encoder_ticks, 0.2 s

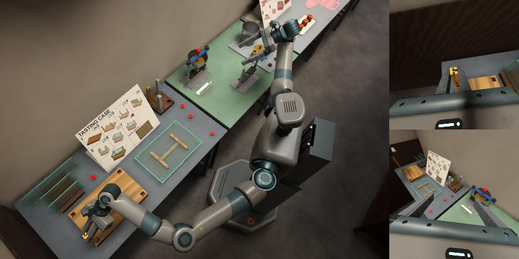R joints 125 79 -46 132 -60 96 51, 351 -332 434, 72 34 -60, 34 -93 -12, 128. L joints 88 57 -66 71 -143 98 69, 718 714 198, 26 65 -71, 93 -38 0, 20. Torso joints 617. Base. Camera 305 724 1437, 11 -47 -87, -94 -33 6
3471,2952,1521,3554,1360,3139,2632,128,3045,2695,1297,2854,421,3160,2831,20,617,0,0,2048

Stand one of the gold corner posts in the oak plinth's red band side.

3471,2953,1521,3554,1360,3139,2632,128,3027,2698,1296,2855,417,3145,2847,1,617,0,0,2048
